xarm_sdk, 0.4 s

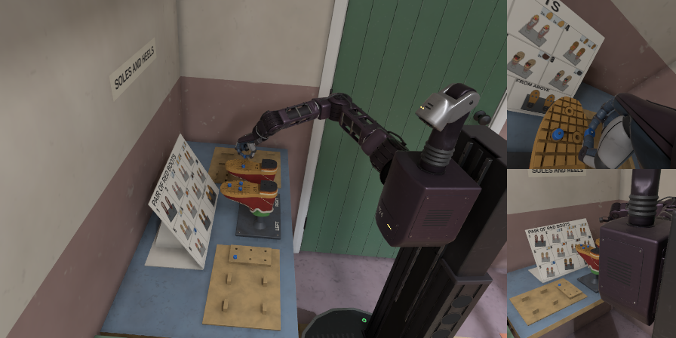R 486 -437 962, 0 0 -100, 80 -61 0, 3, tips 15 28 90, 16 49 91, 6 38 53, -9 35 47, -18 35 43. Base. Camera 585 691 1676, -10 -82 -56, -100 8 6
arm.set_servo_cartesian([485.8, -436.9, 962.0, 179.8, 0.1, 52.7])
arm.set_gripper_position(30)
arm.move_thumb(14.7, 27.7, 90.1)
arm.move_index(15.7, 48.6, 91.3)
arm.move_middle(5.5, 37.8, 52.8)
arm.move_ring(-8.7, 34.9, 47.2)
arm.move_little(-18.1, 34.9, 42.8)
base.move(0.0, 0.0, 0.0)

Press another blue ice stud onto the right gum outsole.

arm.set_servo_cartesian([488.0, -434.0, 950.7, 177.9, 0.4, 52.7])
arm.set_gripper_position(0)
arm.move_thumb(15.6, 34.6, 87.3)
arm.move_index(16.7, 42.6, 87.7)
arm.move_middle(5.6, 37.8, 52.7)
arm.move_ring(-8.9, 35.1, 47.0)
arm.move_little(-17.8, 34.9, 42.7)
base.move(-0.1, 0.0, 0.0)
